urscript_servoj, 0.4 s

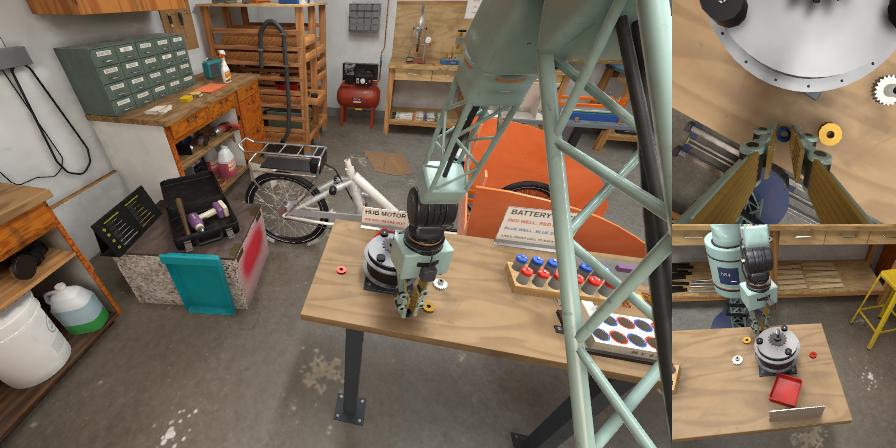R joints -22 38 121 0 21 -9, 629 246 37, 0 0 -100, 53 -85 0, 19. Torso joints 148. Base. Camera 61 241 732, 74 29 -60, 36 -93 0
servoj([-0.3890, 0.6689, 2.1051, 0.0003, 0.3718, -0.1645])
rq_move(227)
set_torso([0.148])
set_base([0.000, 0.000, 0.0000])

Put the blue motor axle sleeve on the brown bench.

servoj([-0.3892, 0.6802, 2.1122, -0.0008, 0.3467, -0.1632])
rq_move(254)
set_base([0.000, 0.000, 0.0002])
